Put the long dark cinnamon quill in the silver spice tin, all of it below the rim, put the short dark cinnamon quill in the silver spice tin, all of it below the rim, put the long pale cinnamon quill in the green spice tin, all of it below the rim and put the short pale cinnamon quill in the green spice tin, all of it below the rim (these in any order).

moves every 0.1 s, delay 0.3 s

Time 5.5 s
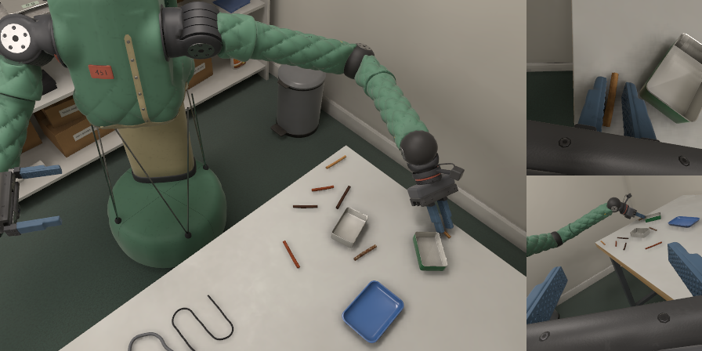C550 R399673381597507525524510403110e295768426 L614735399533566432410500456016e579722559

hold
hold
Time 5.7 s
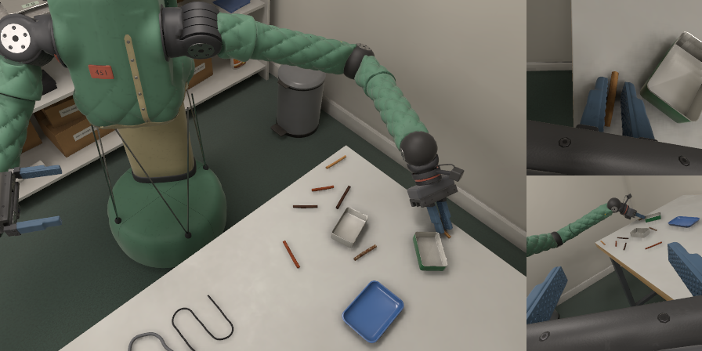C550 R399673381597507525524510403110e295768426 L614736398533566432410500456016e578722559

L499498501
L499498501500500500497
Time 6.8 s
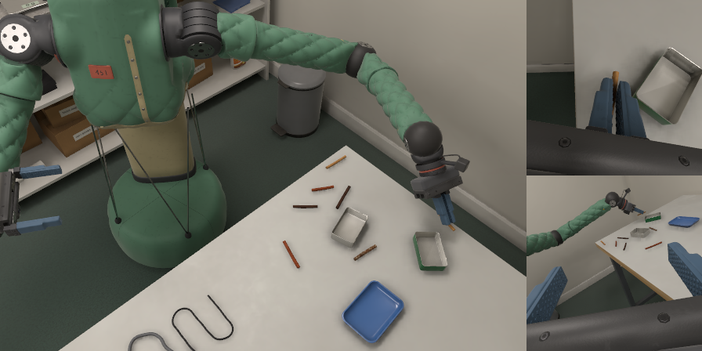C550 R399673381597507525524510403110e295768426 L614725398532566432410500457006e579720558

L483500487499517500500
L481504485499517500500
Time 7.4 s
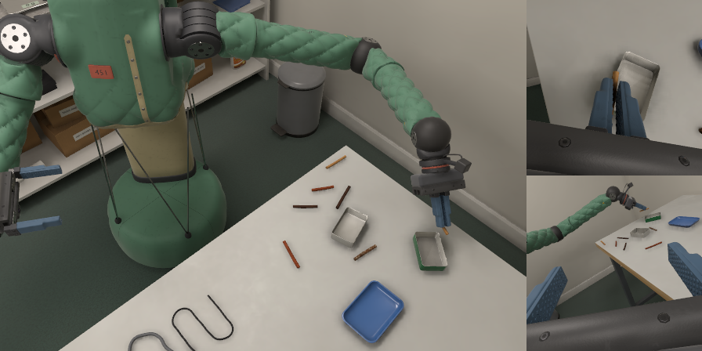C550 R399673381597507525524510403110e295768426 L606721391513566426402500483006e582713555

L492500496500507500500
hold
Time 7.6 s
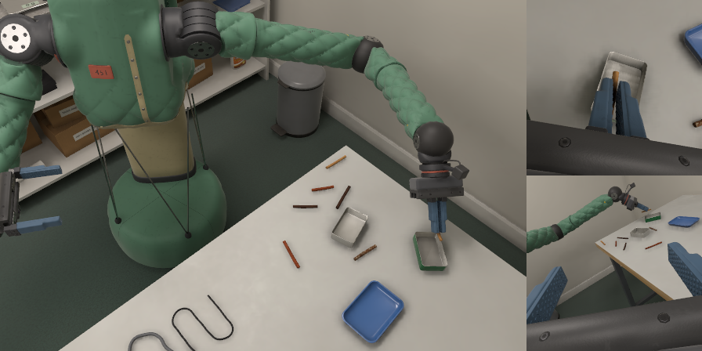C550 R399673381597507525524510403110e295768426 L603722388505566425400500493006e583711553

hold
hold
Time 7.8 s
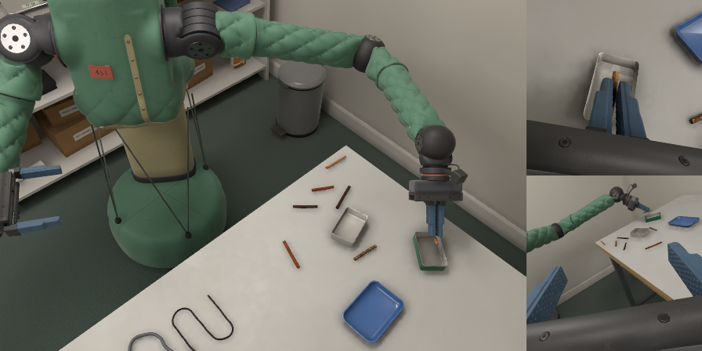C550 R399673381597507525524510403110e295768426 L601723387500566425400500500006e583709552

L499501497
L500505494
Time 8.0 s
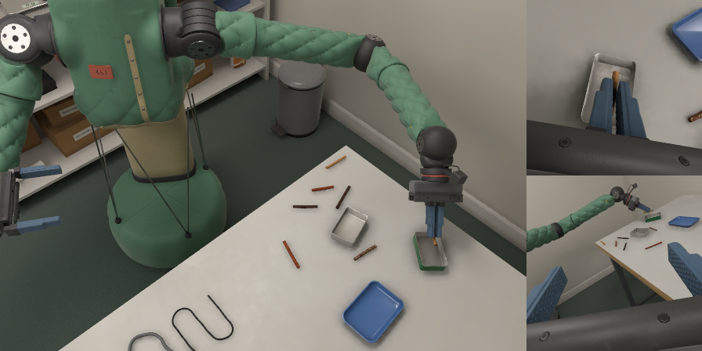C550 R399673381597507525524510403110e295768426 L601723386499566425400500502006e584708551

L501510494
L500514496
L499516499
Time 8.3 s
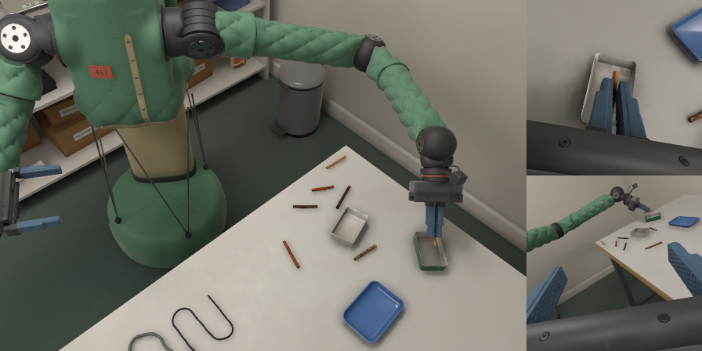C550 R399673381597507525524510403110e295768426 L601723386499566425400500502006e584708551

L499515501e501495499
L499513503e501496499
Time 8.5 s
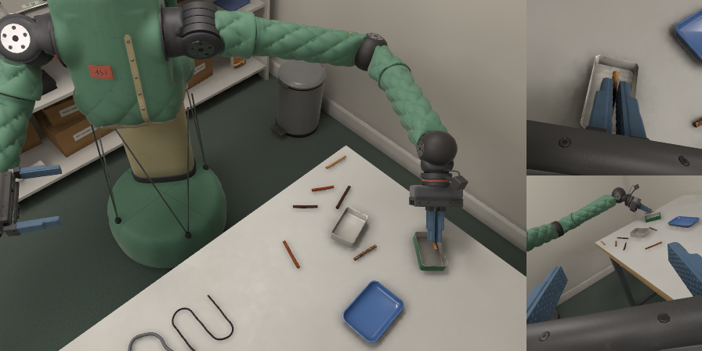C550 R399673381597507525524510403110e295768426 L601726384499566425400500502006e584706550

L500510504e501497499
L499506504
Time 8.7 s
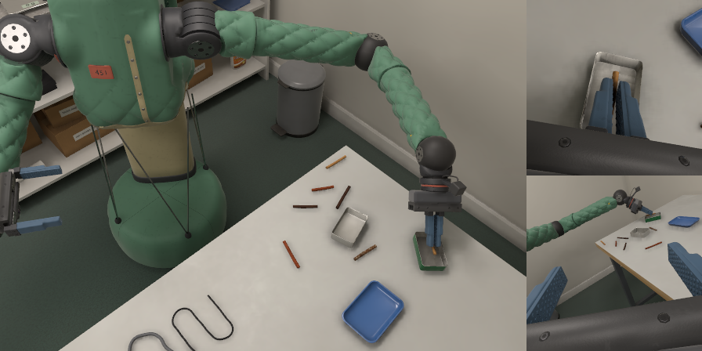C550 R399673381597507525524510403110e295768426 L601729383499566425400500502006e584706550

L499503503500501500510
L499499501500501500508
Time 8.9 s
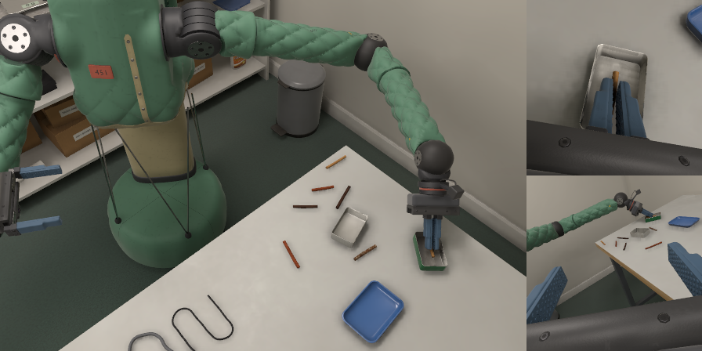C550 R399673381597507525524510403110e295768426 L601733384499566425400500502006e584707550

L499498501
hold
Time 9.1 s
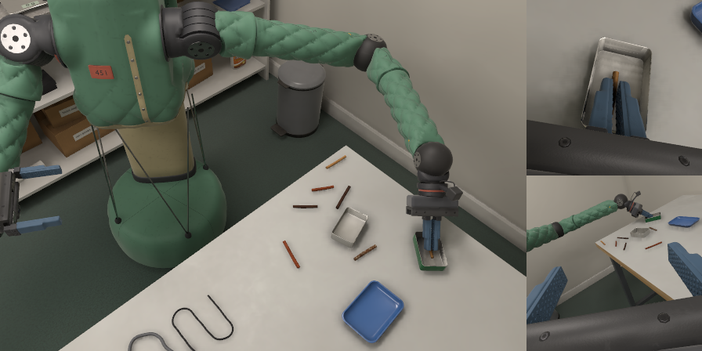C550 R399673381597507525524510403110e295768426 L602735384499566425400500502006e584708551

hold
hold
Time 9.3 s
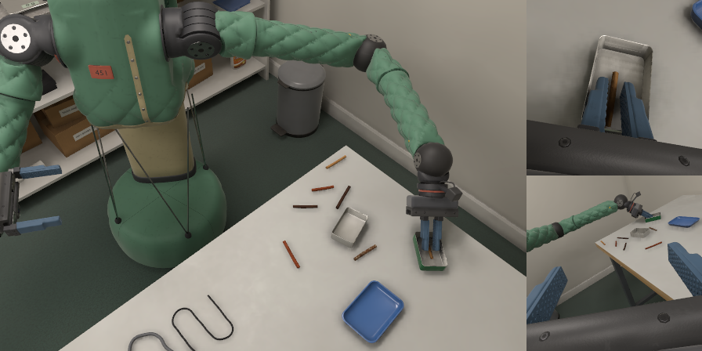C550 R399673381597507525524510403110e295768426 L602735384498566425400500503016e584708551

L498486501
L498473501
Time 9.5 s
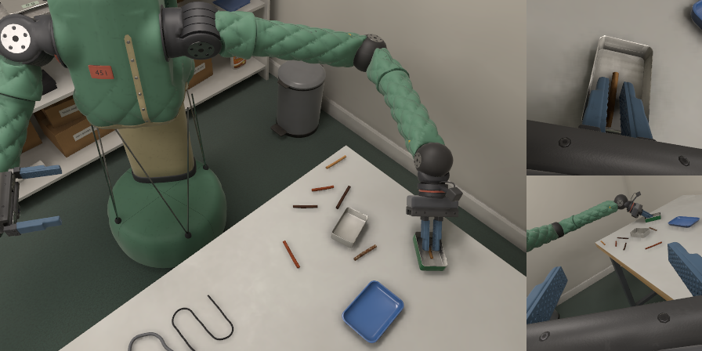C550 R399673381597507525524510403110e295768426 L602735384498566425400500503014e584708551

L497461502499499500500
L495458503500497500526
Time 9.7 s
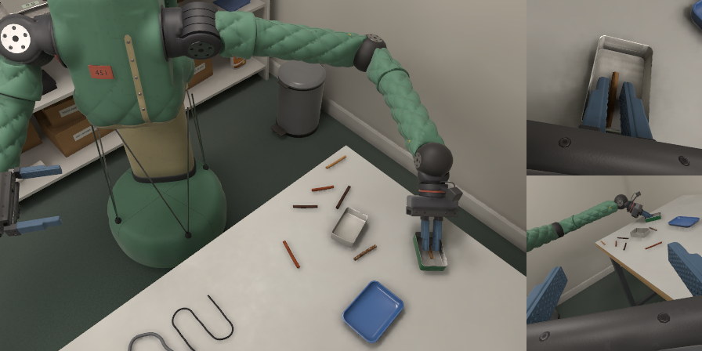C550 R399673381597507525524510403110e295768426 L602735384498566425400500503014e584708551

L488463506500493500500
L480471508501489500500
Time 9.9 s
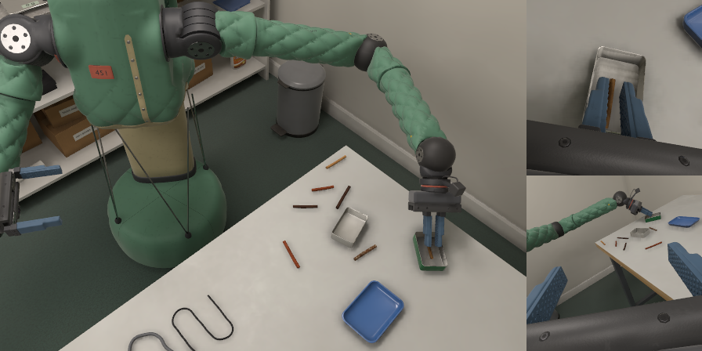C550 R399673381597507525524510403110e295768426 L601729384498566425400500502014e584707550

L472485512501485500500
L468492513502482500500
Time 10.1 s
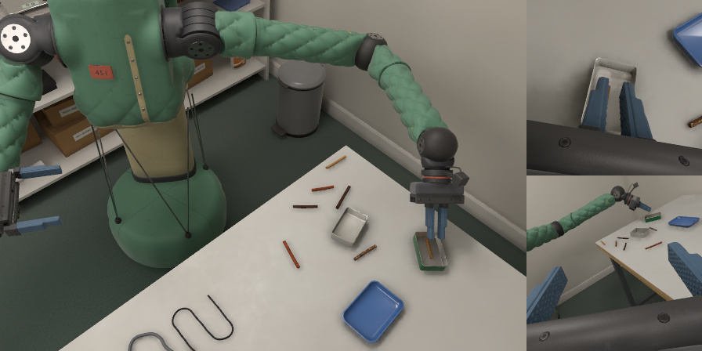C550 R399673381597507525524510403110e295768426 L601720385500566425400500500018e584706550

L466498515501480500500
L466497515501479500500
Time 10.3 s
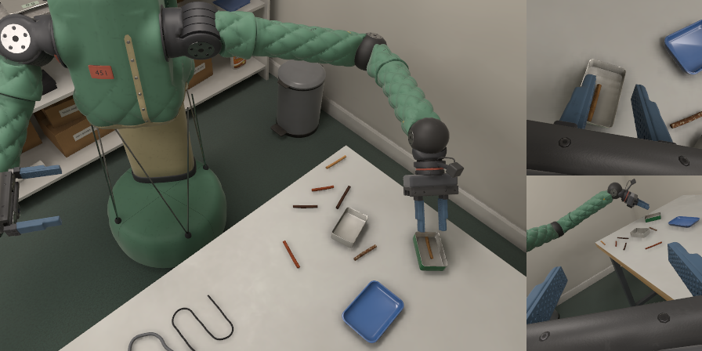C550 R399673381597507525524510403110e295768426 L596716387507566425400500490040e584707551

L465499516501479501500e504483494
L464498515502479501500
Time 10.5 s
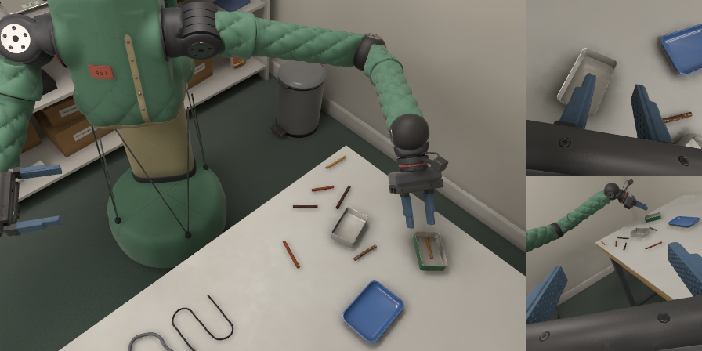C550 R399673381597507525524510403110e295768426 L590715390517567428403500477040e584708552

L465499515502480501500
L466497515501480501500
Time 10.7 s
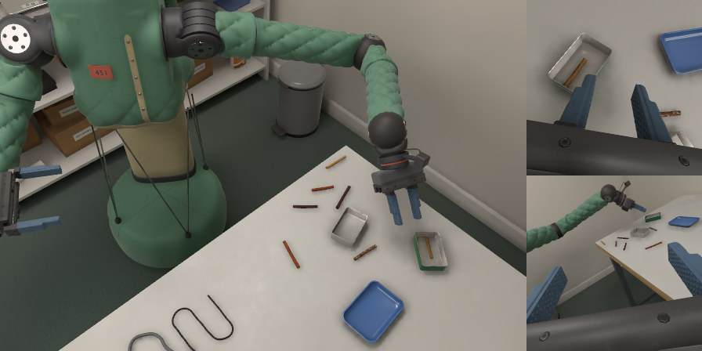C550 R399673381597507525524510403110e295768426 L583715393528568432407500462040e584709552

L466498516501479501500
L465498516502479501500
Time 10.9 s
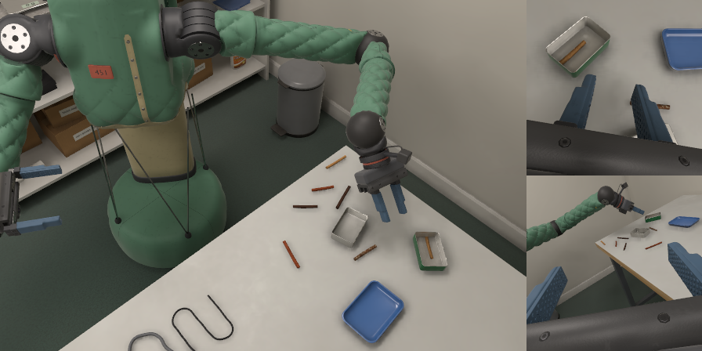C550 R399673381597507525524510403110e295768426 L576715396537569437414500449040e585704551

L465498516502479501500
L465498517501479501500
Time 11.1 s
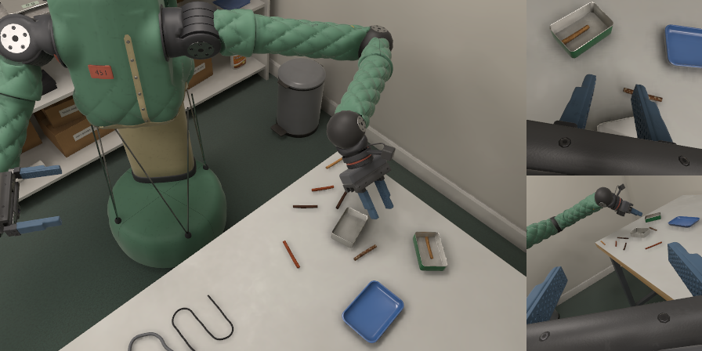C550 R399673381597507525524510403110e295768426 L569715399545569443422499437040e586699548

L465499517501479502500e494413457
L465500516501480502500e489424452
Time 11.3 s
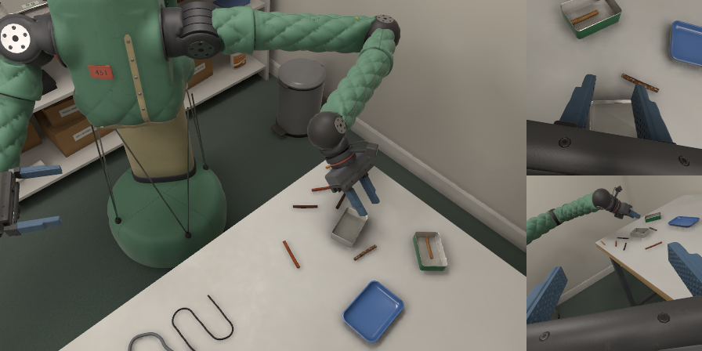C550 R399673381597507525524510403110e295768426 L563715401551570449430500429040e588687544

L465503516502479502500e485433446
R499498501 L465506516502480502500
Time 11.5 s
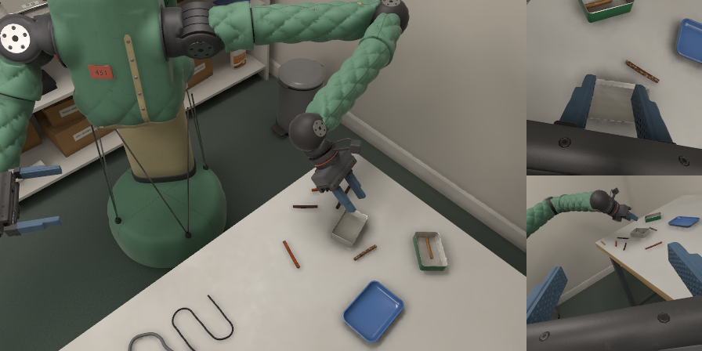C550 R399673381597507525524510403110e295768426 L555715406559570460444500417040e588669537

L464510516501479502500
L464512516501479502500
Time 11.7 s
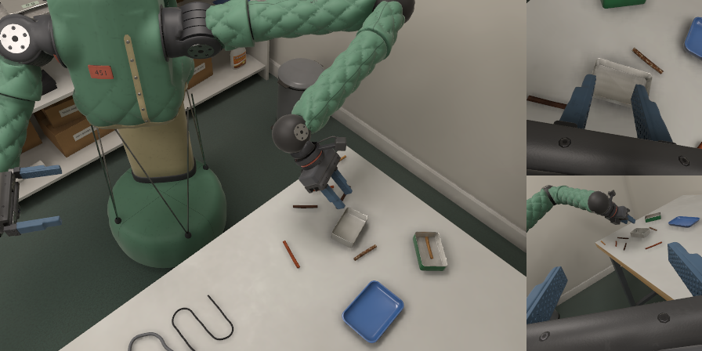C550 R399673381597507525524510403110e295768426 L548716409563571469456499410040e586654528

L467512515501481502500
L472509513500484502500
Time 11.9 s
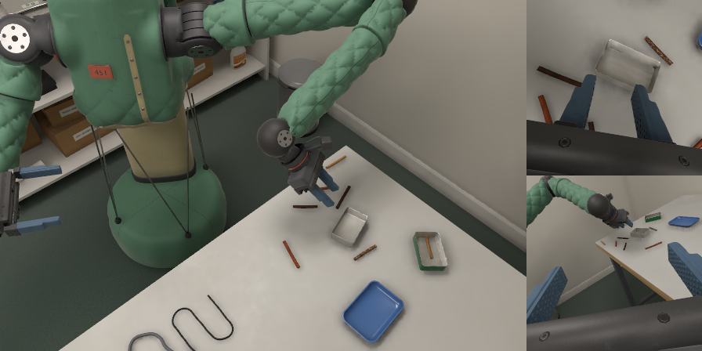C550 R399673381597507525524510403110e295768426 L543717411566572477467500406040e583643519

L479506510500488502500
L487503506500493502500
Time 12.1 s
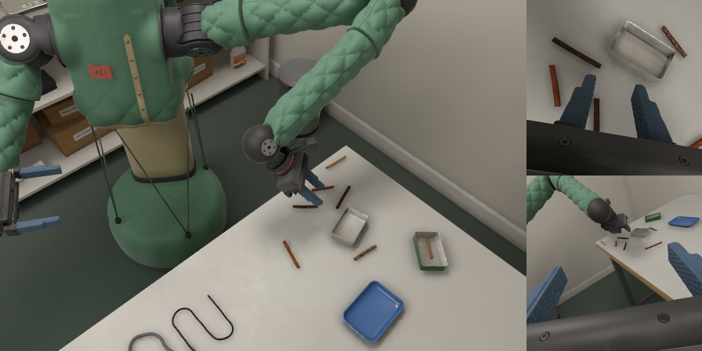C550 R399673381597507525524510403110e295768426 L534720415568572489484500401040e579636508

L494500503500496501500
hold
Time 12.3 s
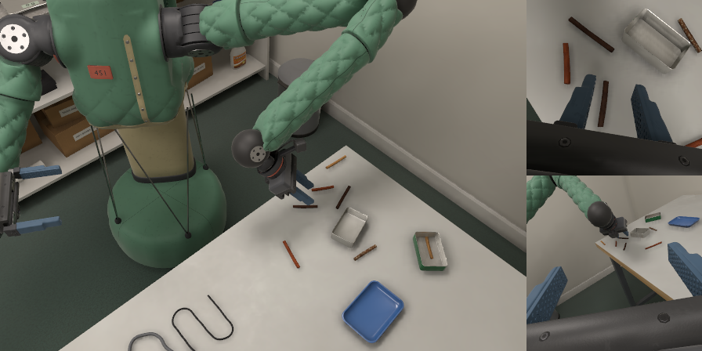C550 R399673381597507525524511403110e295768426 L530722417568573495493500400040e576632501

L499498501
hold
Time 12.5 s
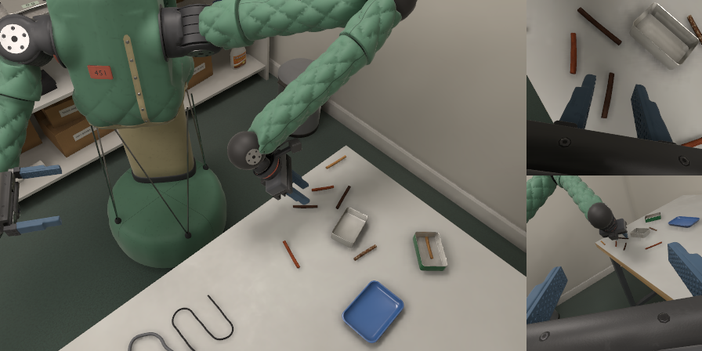C550 R399673381597507525524510403110e295768426 L527723418567574499499500400040e575631498

L499500501500500500494
L502505501
L505511501500501500500
L507518501
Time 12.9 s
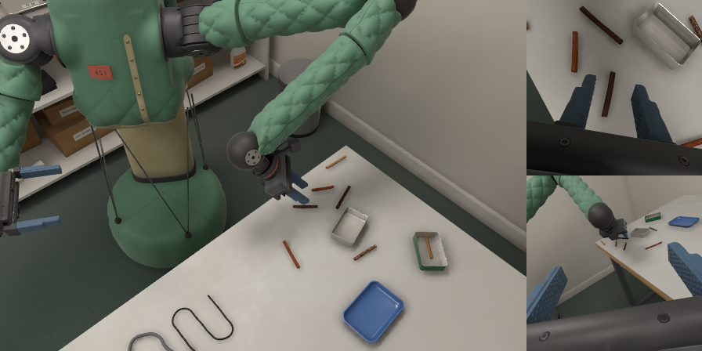C550 R399673381597507525524510403110e295768426 L527723418567574500500500400040e574631497

L506520500
L504519500e500510489
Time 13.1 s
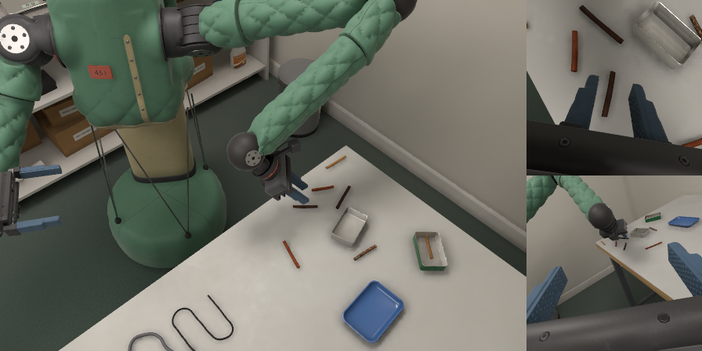C550 R399673381597507525524510403110e295768426 L527724418567574500500500400034e574631497

L502515501500500500483
L501509501
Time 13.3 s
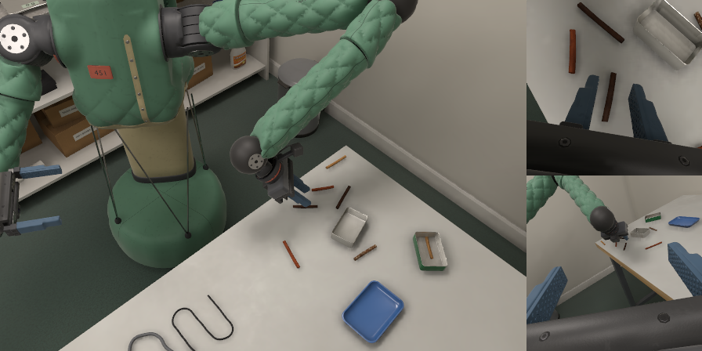C550 R399673381597507525524510403110e295768426 L529728419567574500499500400034e575633497

L500504501
hold
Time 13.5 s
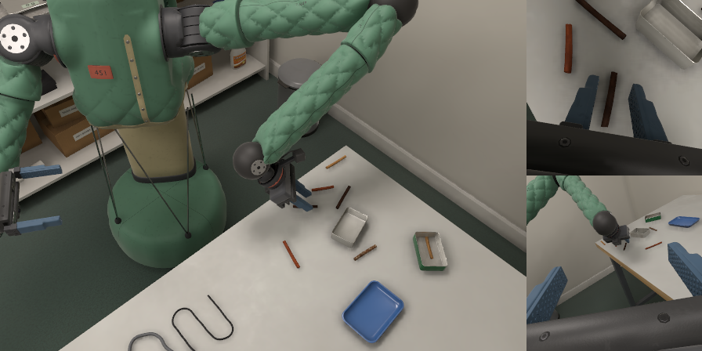C550 R399673381597507525524510403110e295768426 L530732418567574500499500400034e575635495

hold
L499498501500500500490
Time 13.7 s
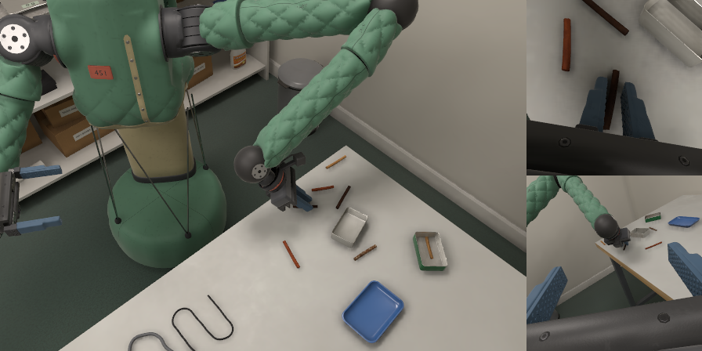C550 R399673381597507525524510403110e295768426 L530735418567574500499500400017e576636495

hold
hold
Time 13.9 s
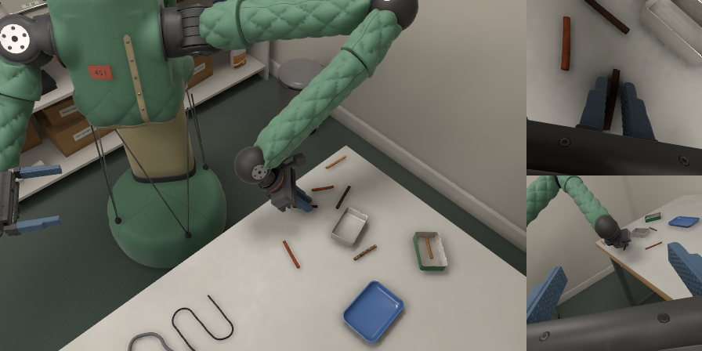C550 R399673381597507525524510403110e295768426 L530736418567574500499500400017e576636495

hold
L499485501
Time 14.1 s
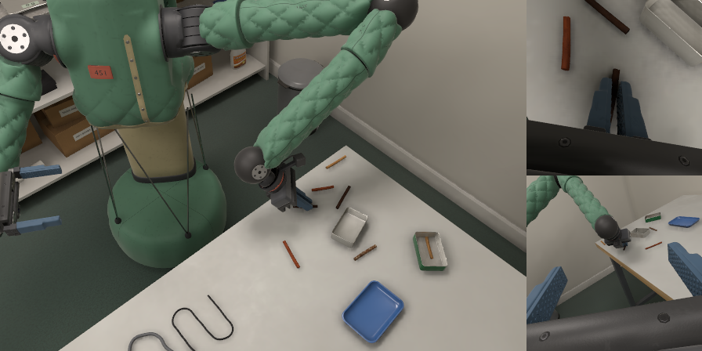C550 R399673381597507525524510403110e295768426 L530736418567574500499500400007e576636495

L499471501
L499461501500501500500
L500461500500502500500
